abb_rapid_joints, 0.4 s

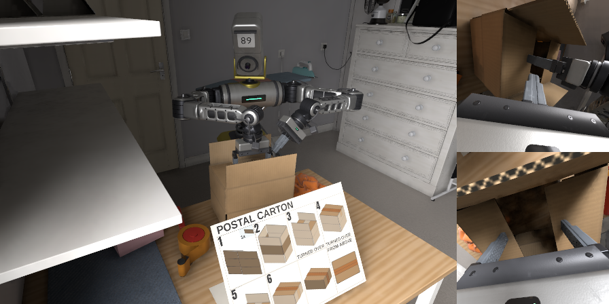R joints 100 27 -94 80 99 -92 48, 511 -122 961, 0 0 -100, 7 -100 0, 109. L joints 93 38 -85 106 98 -47 76, 469 -20 1013, 23 -72 -66, 5 -67 74, 0. Torso joints 355. Base. Camera 1409 -388 1495, -88 18 -44, 21 98 -2
T_ROB_R: MoveAbsJ [100.3,26.8,-94.3,79.5,99.1,-92.0,48.4], vmax, fine, tool0;
T_ROB_R: g_MoveTo 109.3;
T_ROB_L: MoveAbsJ [92.6,37.6,-85.2,105.6,97.8,-46.9,75.6], vmax, fine, tool0;
T_ROB_L: g_MoveTo 0.0;
Set_torso [355.2];
Set_base [0.0,0.0,0.0];

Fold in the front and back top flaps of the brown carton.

T_ROB_R: MoveAbsJ [100.0,26.9,-94.5,79.3,99.0,-91.8,48.2], vmax, fine, tool0;
T_ROB_R: g_MoveTo 109.8;
T_ROB_L: MoveAbsJ [101.5,38.9,-83.6,117.1,92.3,-51.9,94.1], vmax, fine, tool0;
